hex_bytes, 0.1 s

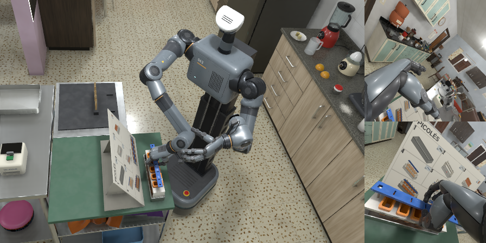R 95 1342 869, -2 100 -1, -100 -2 -1, 8, tips 17 28 108, 25 61 109, 6 45 64, -14 43 56. L 196 987 762, -92 16 35, 33 -14 93, 96, tips 17 13 122, 29 -106 123, 6 -107 125, -18 -107 121. Base. Camera 2351, 13 75 65, 99 -17 0

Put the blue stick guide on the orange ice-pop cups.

802803812800800800FFF800800800800800800800800800800800800800800800800800800000800800800800800800800800800800800800800800800
